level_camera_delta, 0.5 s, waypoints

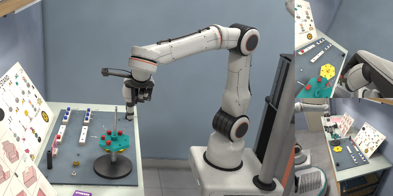R -20 520 1041, -2 100 4, -6 -4 100, 0, tips 19 51 176, 23 80 178, 9 64 89, -14 61 80, -31 59 72. Base. Camera 721, 4 40 92, 100 -9 0

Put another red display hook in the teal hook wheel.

R492528431500501498500t500508498i502492498m500500500r500500500l501500500 B500500500
